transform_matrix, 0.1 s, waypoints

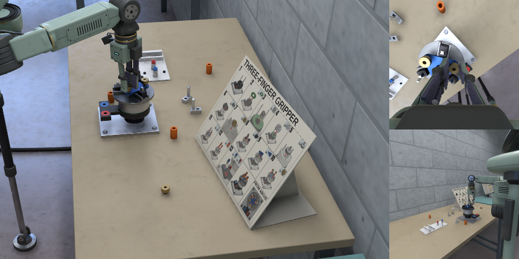R 627 -97 159, 0 0 -100, -52 -86 0, 22. Base. Camera 923 -1683 1139, -5 81 -58, 100 8 3
matrix: 0.857 -0.516 0.005 0.627 -0.516 -0.857 -0.001 -0.097 0.005 -0.001 -1.000 0.159; gripper: 0.022
base: 0.000 0.000 0.000

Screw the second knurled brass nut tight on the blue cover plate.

matrix: 0.279 -0.960 -0.004 0.625 -0.960 -0.279 -0.002 -0.095 0.001 0.004 -1.000 0.159; gripper: 0.014
